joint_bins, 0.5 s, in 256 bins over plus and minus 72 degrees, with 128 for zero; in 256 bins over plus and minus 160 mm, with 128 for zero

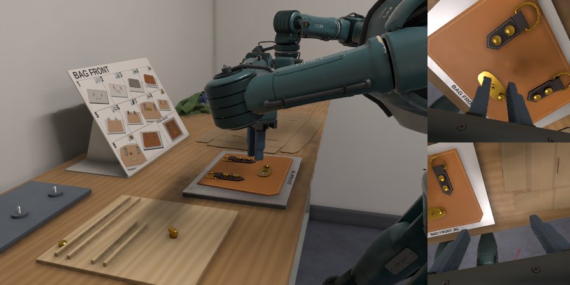R joints 92 71 -85 130 -85 95 -121, 338 -270 167, 0 0 -100, 0 -100 0, 92. L joints 74 3 -85 94 74 -96 130, 375 -72 71, 1 0 -100, 65 -76 0, 24. Torso joints 366. Base. Camera 188 841 371, 29 -91 -28, -95 -30 -1

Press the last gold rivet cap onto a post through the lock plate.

128 128 128 128 128 128 128 212 131 156 130 130 132 133 84 56 128 128 128 128
